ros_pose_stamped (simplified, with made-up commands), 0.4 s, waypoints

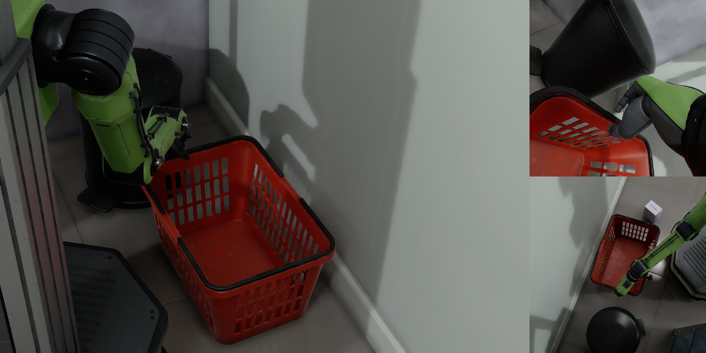R 591 -164 255, 21 -31 -93, 90 43 7, 15, tips 15 26 124, 15 68 125, 6 43 74, -10 40 66. Camera -992 -575 1603, 75 10 -66, 16 -99 4
pose: {position: {x: 0.5906, y: -0.1639, z: 0.2552}, orientation: {x: 0.529, y: 0.827, z: -0.073, w: 0.176}}
gripper: {position: 0.0153}
thumb: {thumb_x: 0.0151, thumb_y: 0.0256, thumb_z: 0.1244}
index: {index_x: 0.0155, index_y: 0.0685, index_z: 0.1252}
middle: {middle_x: 0.0063, middle_y: 0.0434, middle_z: 0.0740}
ring: {ring_x: -0.0101, ring_y: 0.0403, ring_z: 0.0657}

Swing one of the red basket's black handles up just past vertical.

pose: {position: {x: 0.5908, y: -0.1638, z: 0.2479}, orientation: {x: 0.528, y: 0.827, z: -0.074, w: 0.175}}
gripper: {position: 0.0065}
thumb: {thumb_x: 0.0152, thumb_y: 0.0319, thumb_z: 0.1244}
index: {index_x: 0.0156, index_y: 0.0622, index_z: 0.1252}
middle: {middle_x: 0.0063, middle_y: 0.0435, middle_z: 0.0735}
ring: {ring_x: -0.0101, ring_y: 0.0403, ring_z: 0.0658}
